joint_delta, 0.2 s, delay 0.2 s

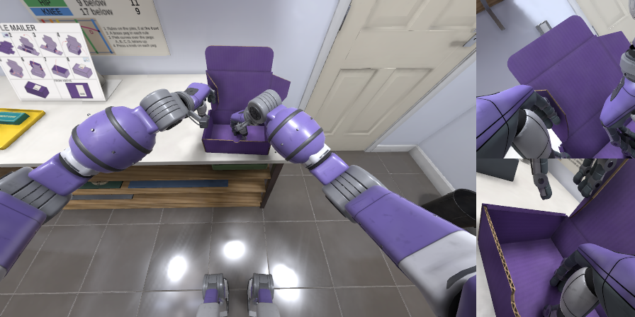R joints 68 14 -45 82 32 -70 10, 584 -6 19, -3 -2 -100, 85 53 -4, 29, tips 15 26 124, 21 70 126, 4 69 126, -13 69 122. L joints 71 41 -54 110 15 -55 50, 604 98 137, 43 -12 -90, -86 23 -45, 45, tips 15 -17 124, 21 -76 125, 5 -79 126, -12 -77 121. Torso joints 426. Base. Head 0 56. Camera 157 -1 491, 56 0 -83, 0 -100 0

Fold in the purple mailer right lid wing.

R500494493474501502493507t500500500i500510501m500503502 L472627498590584560476499i501499500m499502499
